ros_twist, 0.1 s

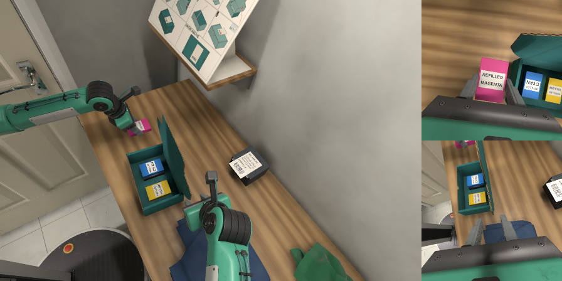R 510 45 203, -10 59 -80, 99 14 -3, 38. L 380 411 129, 38 10 -92, 18 -98 -3, 55. Base. Camera 413 -150 803, 28 52 -81, 94 -30 13

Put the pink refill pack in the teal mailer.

right_twist: {linear: {x: 0.000, y: 0.000, z: 0.000}, angular: {x: 0.00, y: 0.00, z: 0.00}}
right_gripper: {position: 0.038}
left_twist: {linear: {x: 0.038, y: -0.283, z: -0.003}, angular: {x: 0.02, y: 0.01, z: -0.09}}
left_gripper: {position: 0.052}
cmd_vel: {linear: {x: 0.000, y: 0.000}, angular: {z: 0.00}}
